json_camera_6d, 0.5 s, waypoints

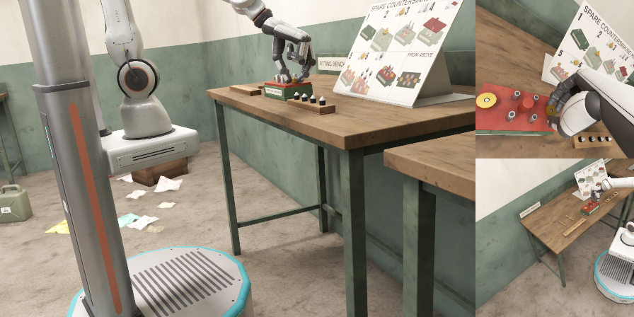R 183 -262 1286, 12 96 27, 99 -10 -11, 16, tips 17 46 175, 35 86 178, 9 80 176, -14 60 80, -31 59 72. Base. Camera 1058, -11 -95 -28
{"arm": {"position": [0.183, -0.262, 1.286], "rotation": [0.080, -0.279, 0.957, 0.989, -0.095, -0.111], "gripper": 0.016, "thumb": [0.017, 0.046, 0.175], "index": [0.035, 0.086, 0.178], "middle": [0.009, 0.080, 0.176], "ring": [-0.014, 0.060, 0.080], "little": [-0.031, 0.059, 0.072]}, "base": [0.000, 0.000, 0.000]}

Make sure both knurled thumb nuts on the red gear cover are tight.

{"arm": {"position": [0.183, -0.262, 1.289], "rotation": [0.086, -0.283, 0.955, 0.989, -0.090, -0.116], "gripper": 0.022, "thumb": [0.017, 0.042, 0.175], "index": [0.035, 0.090, 0.178], "middle": [0.009, 0.084, 0.177], "ring": [-0.014, 0.060, 0.079], "little": [-0.031, 0.059, 0.072]}, "base": [0.000, 0.000, 0.000]}
